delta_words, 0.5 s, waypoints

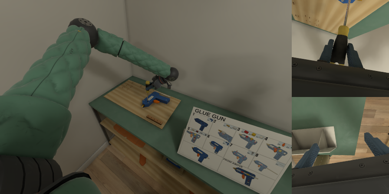R 721 312 273, 0 100 0, 94 0 -34, 110. L 15 473 670, -70 66 26, -34 2 -94, 33. Base. Head 20 40. Camera 1480, 0 65 76, 100 1 0

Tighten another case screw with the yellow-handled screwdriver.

R right 1 down 1 away 1 tipaway 0 L right 6 down 10 away 1 ccw 12 close 14 B500500500
